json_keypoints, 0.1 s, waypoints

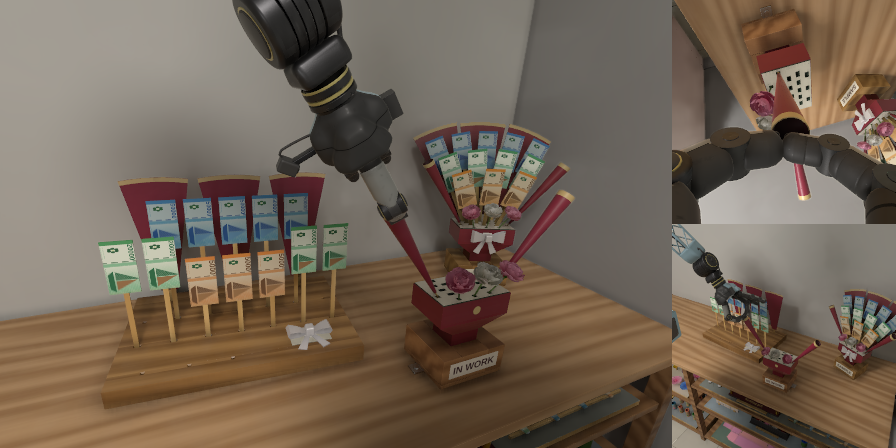R 586 -85 342, 4 -58 -82, 92 -30 26, 0, tips 0 -12 157, 30 119 161, 0 8 160, -30 120 161. Base. Camera 188 232 490, 82 -47 -33, -49 -87 3
{"arm": {"points": [580.9, -15.7, 440.3, 577.1, -81.9, 339.8, 595.4, -87.8, 345.0], "thumb": [0.0, -12.1, 157.3], "index": [30.3, 119.5, 161.2], "middle": [0.0, 7.6, 160.1], "ring": [-30.3, 120.0, 161.0]}, "base": [0.0, 0.0, 0.000]}

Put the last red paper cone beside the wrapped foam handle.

{"arm": {"points": [581.5, -7.8, 453.0, 577.8, -73.9, 352.5, 596.1, -79.9, 357.7], "thumb": [0.0, -6.6, 154.3], "index": [30.3, 108.9, 168.6], "middle": [0.0, -2.4, 154.1], "ring": [-30.3, 110.5, 168.2]}, "base": [-0.1, 0.0, 0.001]}
